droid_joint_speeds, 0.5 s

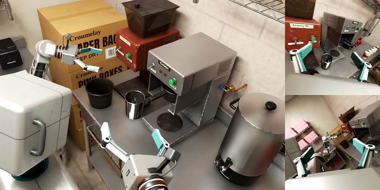R joints 76 52 -7 142 -95 72 36, 297 -118 558, 35 93 -7, 85 -35 -38, 144. L joints 18 49 36 118 -116 95 -43, 524 453 376, 80 -56 -21, -57 -82 1, 144. Torso joints 331. Camera 17 -486 1092, 49 57 -66, 80 -60 6

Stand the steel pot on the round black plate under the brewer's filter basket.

[0.01, 0.00, 0.00, 0.00, 0.00, 0.00, 0.00, 0.00, -0.14, -0.44, -0.38, 0.19, -0.67, -0.44, 0.26, 0.00, -0.001]
